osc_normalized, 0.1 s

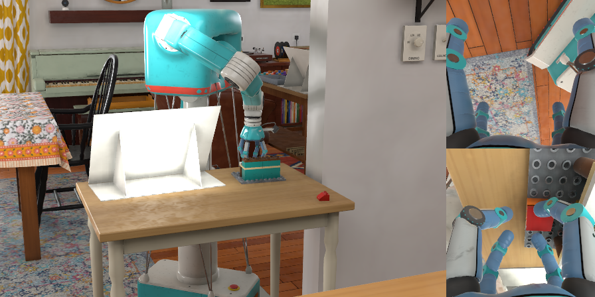R 267 -119 790, -3 3 -100, -13 -99 -3, 35, tips 0 -21 122, 28 0 122, 0 28 123, -21 0 122. L -131 349 475, 7 -3 -100, 97 -22 8, 126, tips 0 73 123, 73 0 123, 0 -73 123, -73 0 123. Base. Camera 941 -2166 1339, -35 91 -23, 93 36 0

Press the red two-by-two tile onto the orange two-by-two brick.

[0.007, -0.008, 0.006, -0.008, -0.009, 0.001, 0.58, 0.000, -0.009, 0.001, -0.054, 0.000, 0.001, 0.000, -0.051, 0.004, 0.000, 0.000, 0.000, 0.000, 0.000, 0.000, 0.000, 0.000, 0.000, -1.00, 0.000, 0.000, 0.000, 0.000, 0.000, 0.000, 0.000, 0.000, 0.000, 0.000, 0.000, 0.000, 0.000, 0.000, 0.000]
